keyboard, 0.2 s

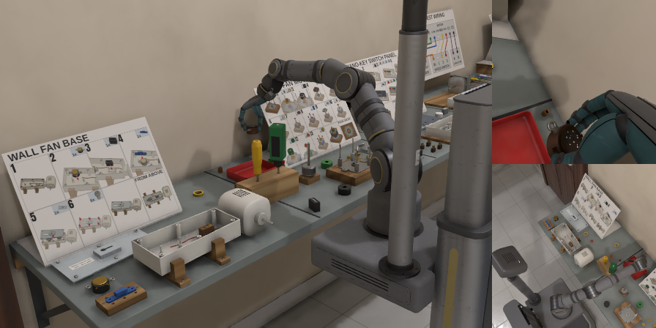R -8 535 1713, 1 100 -3, -90 2 43, 34, tips 12 14 104, 18 60 105, 4 61 106. Base. Camera 703, -2 36 93, 100 5 0

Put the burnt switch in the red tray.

> w1 x15 B 4 -19 0.0
